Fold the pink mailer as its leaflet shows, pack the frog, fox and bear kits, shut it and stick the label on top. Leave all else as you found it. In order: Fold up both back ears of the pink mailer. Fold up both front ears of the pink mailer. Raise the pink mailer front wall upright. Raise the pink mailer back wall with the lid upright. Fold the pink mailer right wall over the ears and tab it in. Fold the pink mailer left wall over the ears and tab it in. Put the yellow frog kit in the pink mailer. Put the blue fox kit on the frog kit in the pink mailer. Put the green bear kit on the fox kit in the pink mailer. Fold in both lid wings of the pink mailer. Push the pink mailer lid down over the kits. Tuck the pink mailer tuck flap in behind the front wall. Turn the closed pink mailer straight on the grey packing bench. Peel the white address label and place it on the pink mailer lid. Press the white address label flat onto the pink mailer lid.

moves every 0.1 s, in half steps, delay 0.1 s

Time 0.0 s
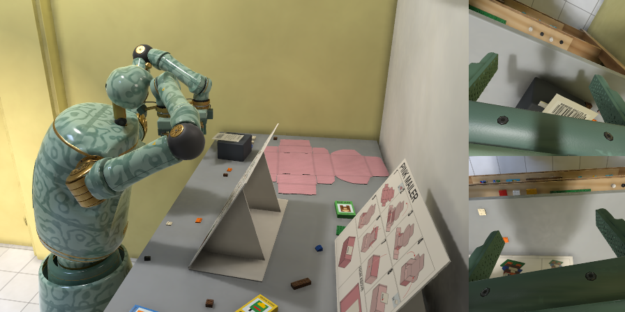C524 R445634566500600500501500600110e467598500 L464655652499600500500500600110e405578688

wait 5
L498498499
hold
R514498483
R536498457
R551500438
R556500435
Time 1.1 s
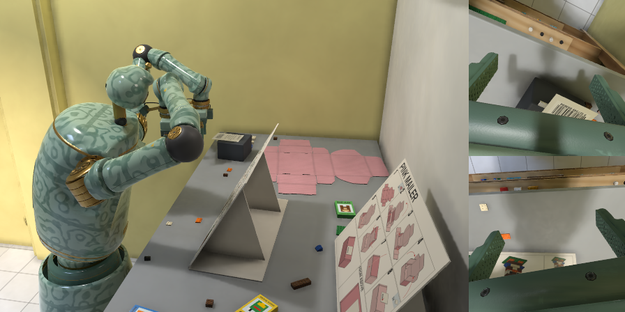C524 R449634562500600500501500600110e466598495 L464655652499600500500500600110e405578688

R556498435 L499500502
R556498435
R556498435
R558498436
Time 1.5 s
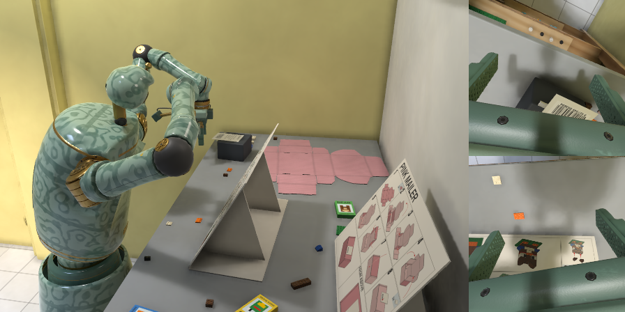C524 R461634548499600501501499600110e461600479 L464655652499600500500500600110e405578688

R542498452
R519500477
hold
hold
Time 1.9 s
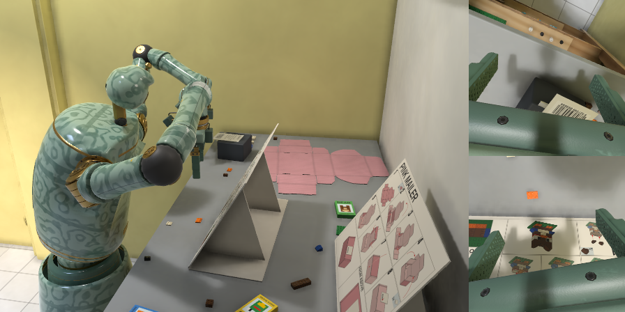C524 R470634539499600501501499600110e456601471 L464655652499600500500500600110e405578688

R499498502498500499500
hold
hold
R497492500e497492500 L498492499e497488495
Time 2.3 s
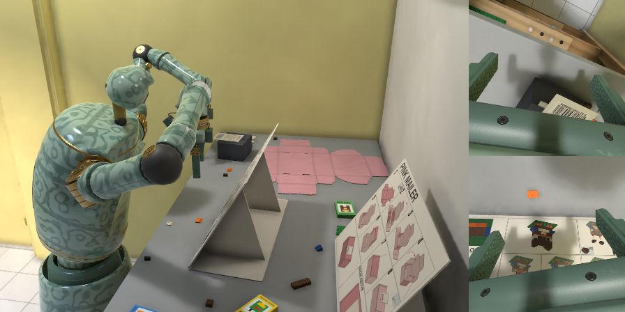C524 R470634539500600500501500600110e456600471 L464655652499600500500500600110e405578688

R496480499e489478501 L497480500e493474489
R494468501e482462500 L496468499e492460488
R494458501e477452502 L496458499500500497500e492452488
R497452500498500499500e476448504 L497452500e490448490
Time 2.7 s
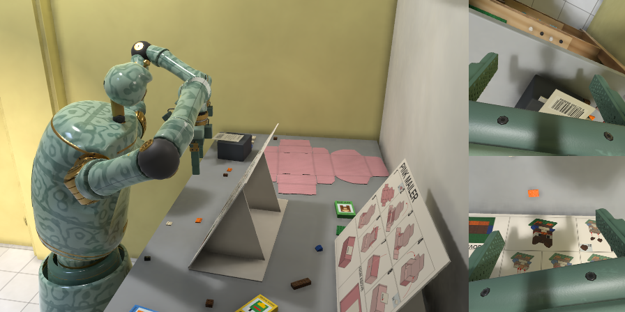C524 R469630539500600500501500600110e454596471 L463651652499600500500500600110e404573686

R498448499e476444504 L497446500e492448488
R497452500e476448504 L498450499e495450491
R497454500501500498500e479450503 L498456499e496452492
R498458499e480454502 L500458500e498454493
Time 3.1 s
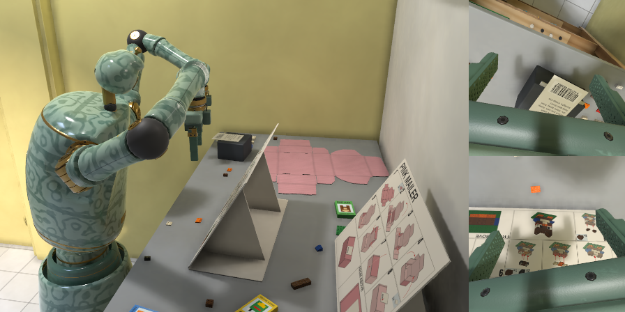C524 R469619539501600500501500600110e449584472 L463640652500600500500500600110e402562684

R500458500e482454503 L500458500e497456495
R500460500e482454506 L500458500e497456495
R497458500e483454504 L498458499e497456495
R498460499e483454504 L498460499e498458496
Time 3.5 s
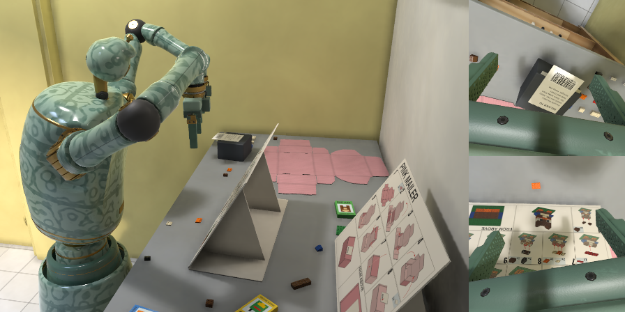C524 R469610539501600500501500600110e445574473 L463631652500600500500500600110e401552682

R500460500e485454506 L500458500e498458496
R500460500e485456506 L500460500e498458496
R500460500e485456506 L500460500e498458496
R500460500500500500500e485454506 L498460499e498458496
